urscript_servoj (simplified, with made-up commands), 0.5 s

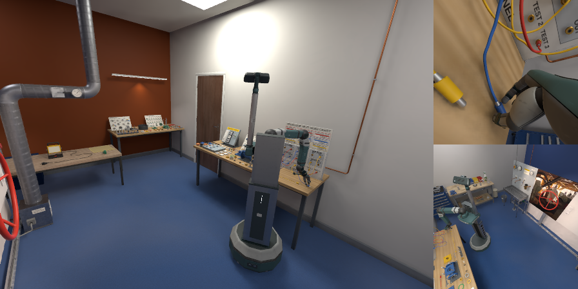R joints 64 82 98 -42 -36, 277 -458 795, -24 -30 -92, 81 -59 -2, 13, tips 15 27 124, 15 67 126, 6 44 74. Torso joints 855. Base. Camera -1689 20 1711, 92 27 -28, 29 -95 5
servoj([1.1145, 1.4283, 1.7140, -0.7293, -0.6223])
rq_move(220)
set_thumb([0.015, 0.027, 0.124])
set_index([0.015, 0.067, 0.126])
set_middle([0.006, 0.044, 0.074])
set_torso([0.855])
set_base([0.000, 0.000, 0.0000])

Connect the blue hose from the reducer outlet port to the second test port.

servoj([1.1154, 1.4310, 1.7127, -0.7306, -0.6230])
rq_move(239)
set_thumb([0.015, 0.031, 0.124])
set_index([0.015, 0.062, 0.125])
set_base([0.000, 0.000, 0.0004])
